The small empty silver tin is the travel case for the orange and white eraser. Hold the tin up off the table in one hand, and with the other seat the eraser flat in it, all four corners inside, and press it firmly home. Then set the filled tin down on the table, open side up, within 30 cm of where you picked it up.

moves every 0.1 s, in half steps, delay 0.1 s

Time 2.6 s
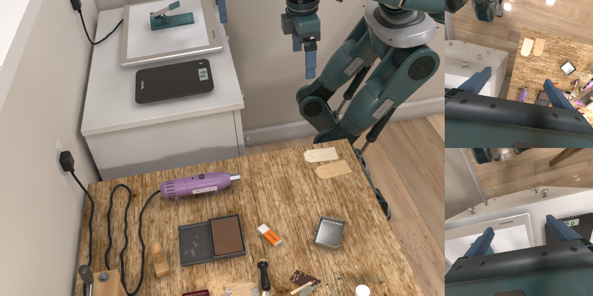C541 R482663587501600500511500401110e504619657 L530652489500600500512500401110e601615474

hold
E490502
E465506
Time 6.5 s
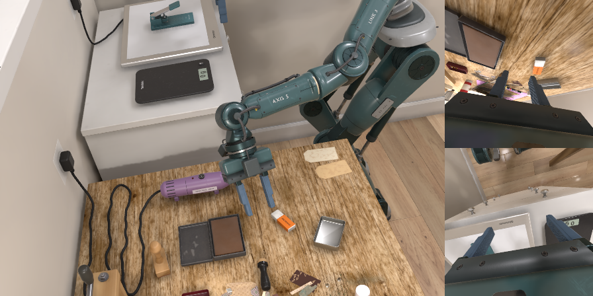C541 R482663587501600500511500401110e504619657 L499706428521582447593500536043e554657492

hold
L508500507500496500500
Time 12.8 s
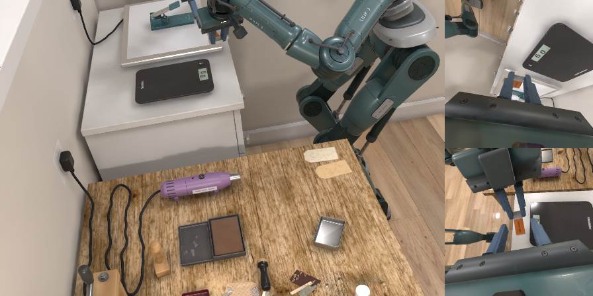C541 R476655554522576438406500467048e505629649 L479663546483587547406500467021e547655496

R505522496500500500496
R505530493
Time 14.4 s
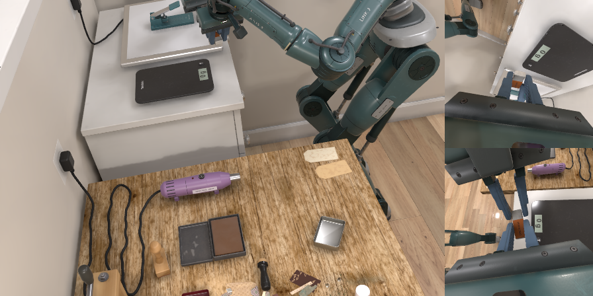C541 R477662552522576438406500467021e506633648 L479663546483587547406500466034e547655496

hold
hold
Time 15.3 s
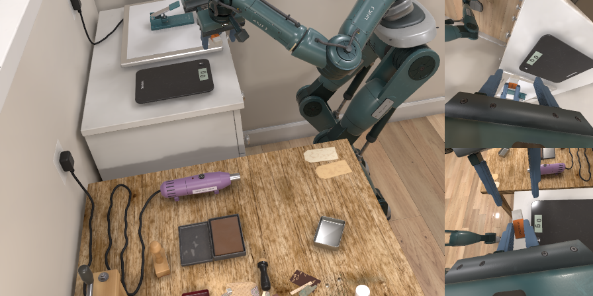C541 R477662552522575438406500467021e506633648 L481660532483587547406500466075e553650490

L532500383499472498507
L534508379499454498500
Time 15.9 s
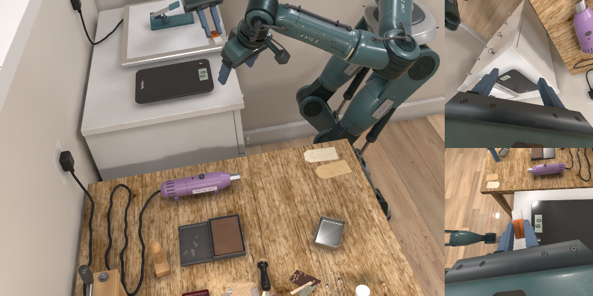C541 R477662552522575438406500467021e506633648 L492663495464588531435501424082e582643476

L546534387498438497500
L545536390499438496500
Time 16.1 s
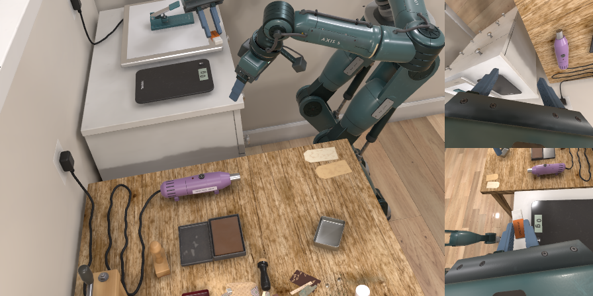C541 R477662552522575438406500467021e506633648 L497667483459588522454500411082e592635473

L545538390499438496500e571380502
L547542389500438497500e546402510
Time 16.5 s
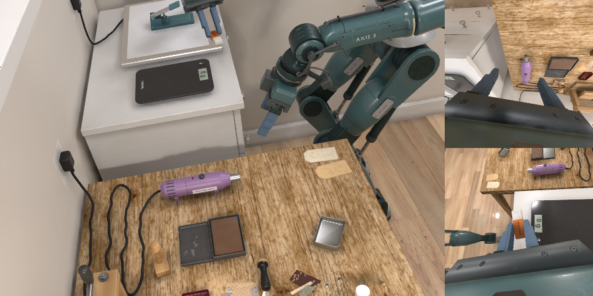C541 R477662552522576438406500467021e506633648 L506675460455589502497501400082e603614475

L550552396499438496500
L552556398499438496500
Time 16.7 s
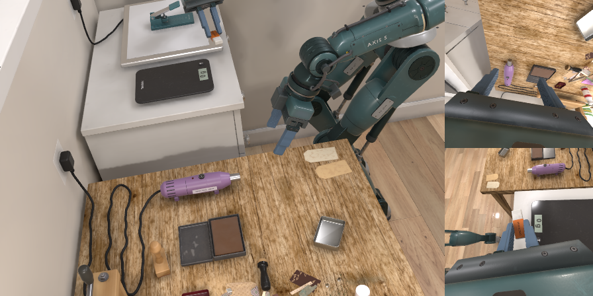C541 R477662552522576438406500467021e506633648 L511680449457590492519501402082e604611475

L551560401500438497500
L553564402500438497500
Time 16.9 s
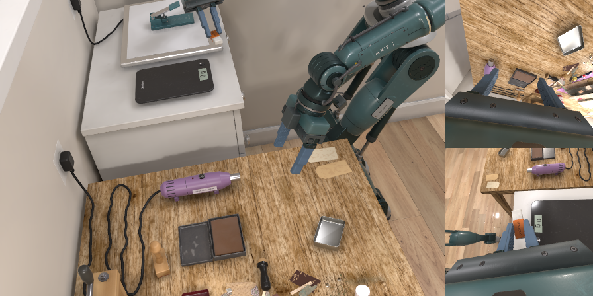C541 R477662552522576438406500467021e506633648 L517686438461590483541500409082e604612475

L553570409502438496500
L555576415502438496500
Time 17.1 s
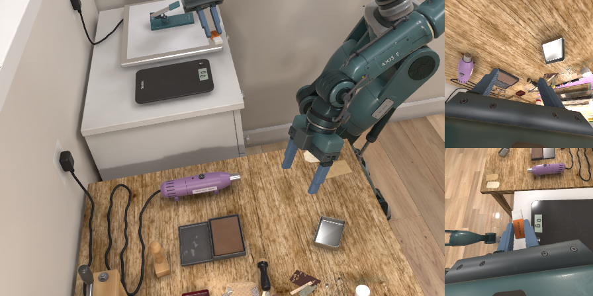C541 R477662552522576438406500467021e506633648 L523693429467591475560500420082e602614474

L551574429502438496500
L543566448502438499500
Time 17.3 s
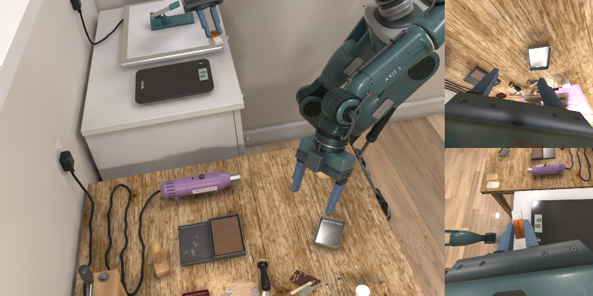C541 R477662552522576438406500467021e506633648 L528701421474592470576500435082e601620474

L531552468502446499500
L520536484502462499500
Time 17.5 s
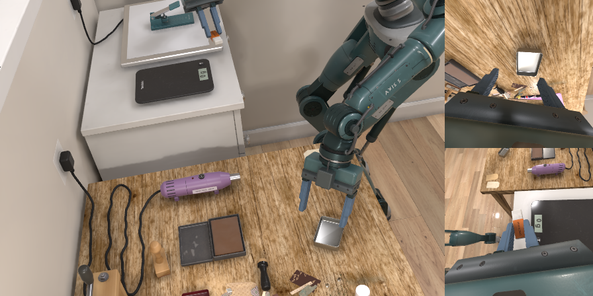C541 R477662552522576438406500467021e506633648 L532707417481592466588500452082e599625473

L509520493500480500500
L505506496500492500500
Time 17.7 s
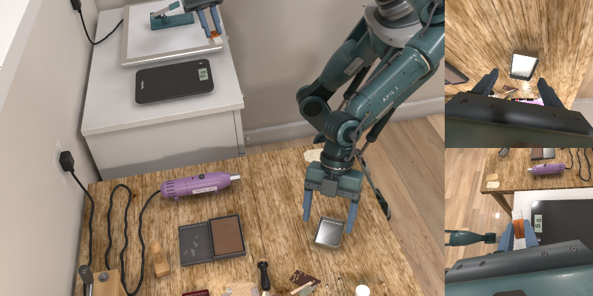C541 R477662552522576438406500467021e506633648 L533709416484592464592500460082e599627473

hold
hold
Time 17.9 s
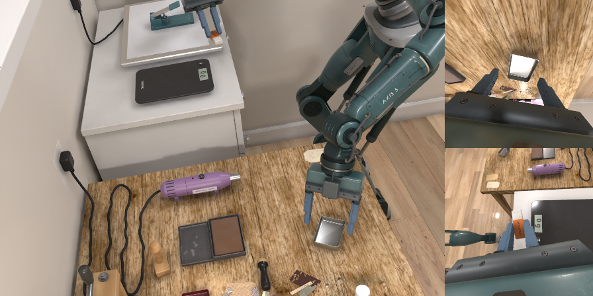C541 R477662552522576438406500467021e506633648 L533709416484592464592500461082e599627473

L498500501
L498504497
L498514488
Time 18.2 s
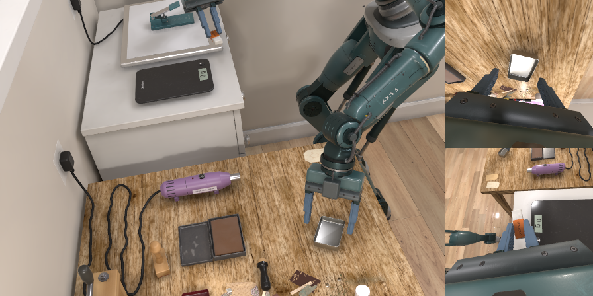C541 R477662552522576438406500467021e506633648 L533709416484592464592500461082e599628473

L499524486500498500500
L498534488
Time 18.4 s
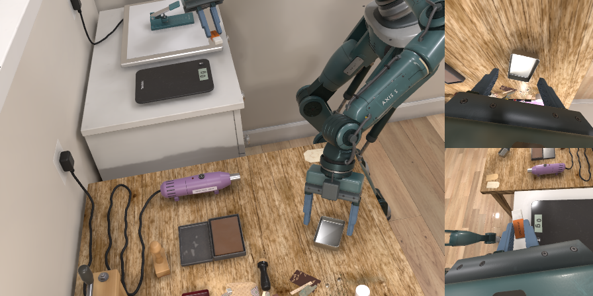C541 R477662552522576438406500467021e506633648 L533711414484592464592500461082e598631473

L498530491499498498489
L498522494
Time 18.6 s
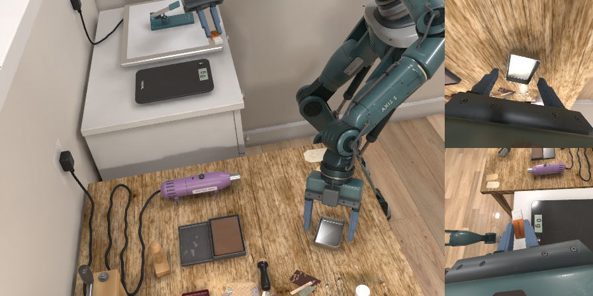C541 R477662552522576438406500467021e506633648 L533715413485592464592500461082e597635474

L498512497
hold
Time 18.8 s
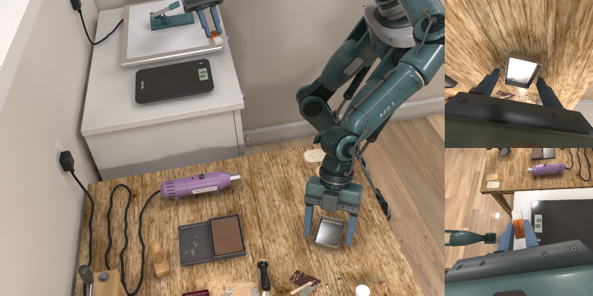C541 R477662552522576438406500467021e506633648 L533717413486592464592500462071e596637474

hold
L500500500500500500460
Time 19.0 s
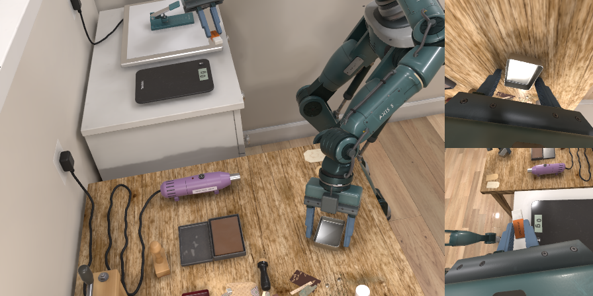C541 R477662552522576438406500467021e506633648 L533717413486592464592500462071e596637474

L500500500500500500460
L500500500500500500460
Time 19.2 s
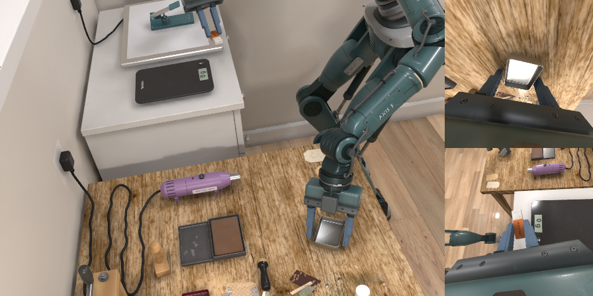C541 R477662552522576438406500467021e506633648 L533717413486592464592500462058e596637474

L500500500500500500460
L500500500500500500490
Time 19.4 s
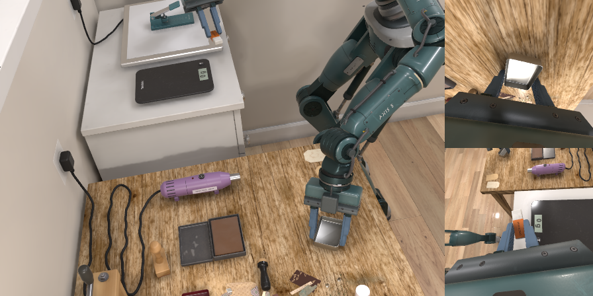C541 R477662552522576438406500467021e506633648 L533717413486592464592500462054e596637474

L500500500500500500490
L500500500500500500490
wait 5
L496486501
L488472504500502500500
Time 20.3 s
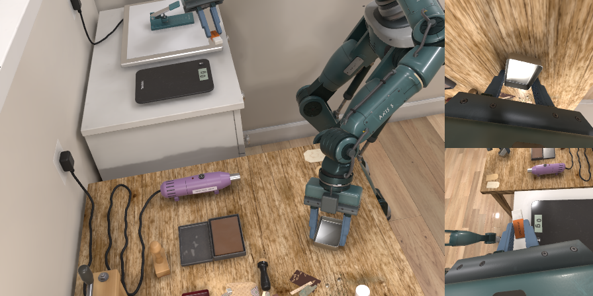C541 R477662552522576438406500467021e506633648 L532717413486592464592500462054e596636474

L477446513498508501500
L466428525500518500500
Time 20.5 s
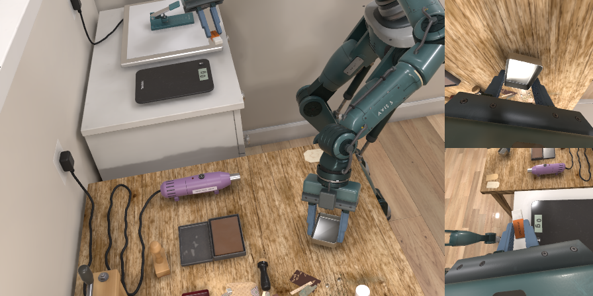C541 R477662552522576438406500467021e506633648 L530712414485592464592500460054e597634473

L455412543500536500500
L449410564501554502500
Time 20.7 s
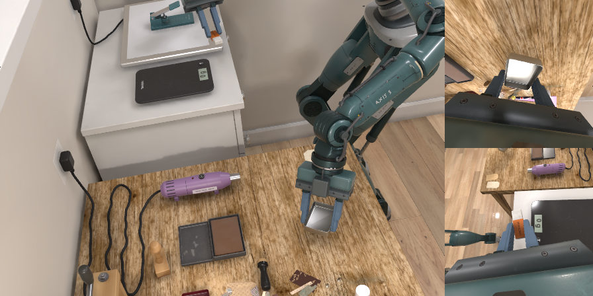C541 R477662552522576438406500467021e506633648 L526703418480592466586500450054e598629473

L451420583500562500500
L449430594500562500500
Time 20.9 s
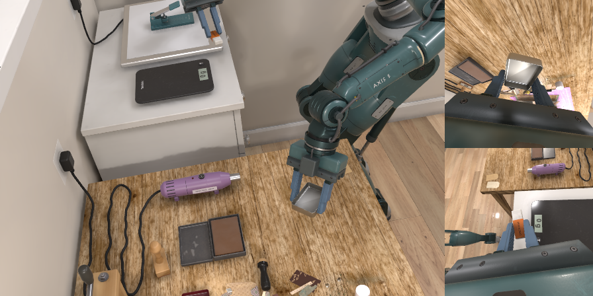C541 R477662552522576438406500467021e506633648 L520694426473592471573500432054e600622473

L450440604502562499500
L451448608503564500500
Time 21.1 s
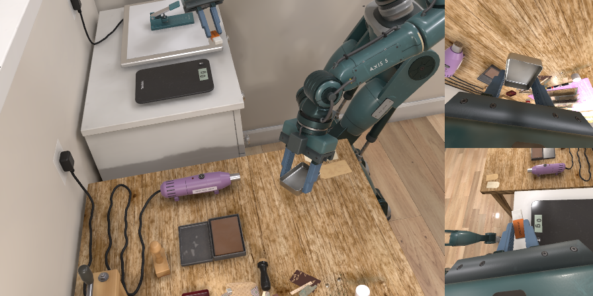C541 R477662552522576438406500467021e506633648 L515687437468592478556499417054e601618474

L454458613501564502500
L456462614501562502500
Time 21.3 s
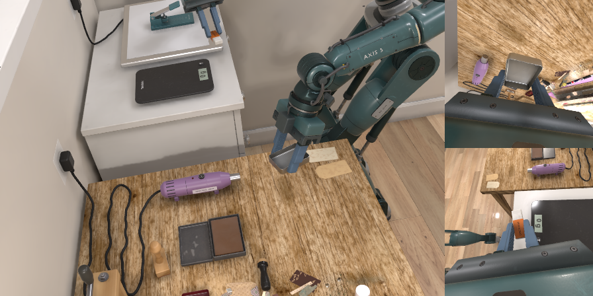C541 R477662552522576438406500467021e506633648 L510683448463592486536500407054e602617474

L456468619500562500500
L456472619500562500500
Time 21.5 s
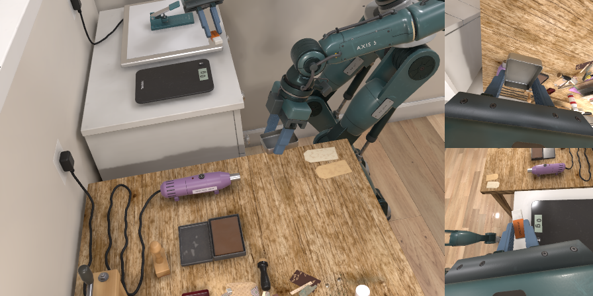C541 R477662552522576438406500467021e506633648 L506679461461592494514500401054e601620474

L456478619500562500500
L459480619500562500500
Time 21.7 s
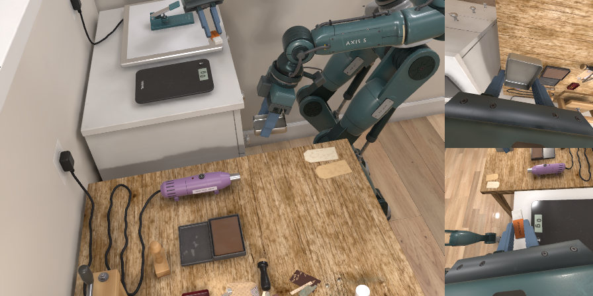C541 R477662552522576438406500467021e506633648 L501677473461592503492500400054e597627473

L461482621500562500500
L461484621501562502500
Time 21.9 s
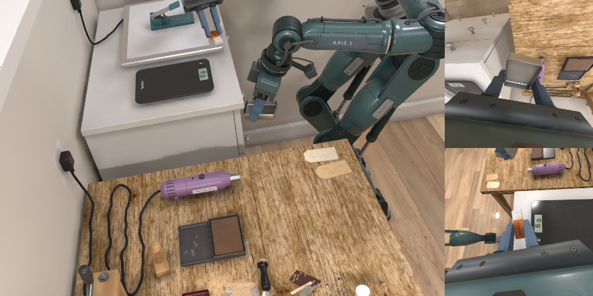C541 R477662552522576438406500467021e506633648 L497675486463592512470500405054e591637474

L459488622501562502500
L462492622500562500500
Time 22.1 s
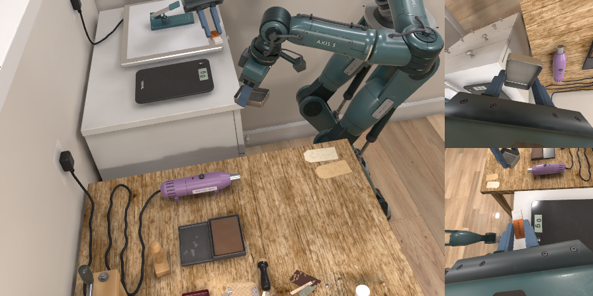C541 R477662552522576438406500467021e506633648 L493674499466592520449500414054e582645476

L462492622500562500500
L462494622500562500500
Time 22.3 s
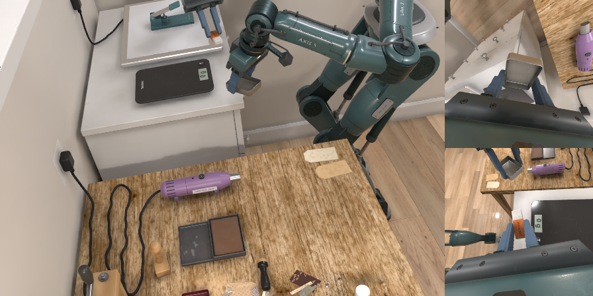C541 R477662552522576438406500467021e506633648 L489673512472592527431500428054e572651480

L462496622500562500500
L463498621498560501500
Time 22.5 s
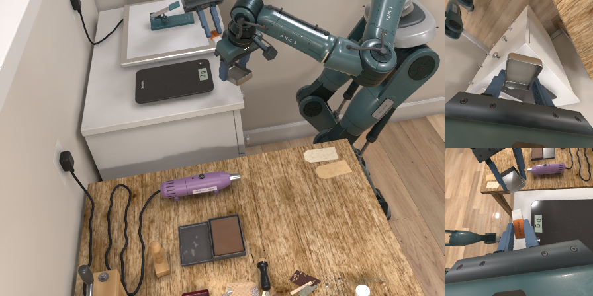C541 R477662552522576438406500467021e506633648 L485673524479592533417501445054e561654486

L464498615500546503500
L468500605501528502500
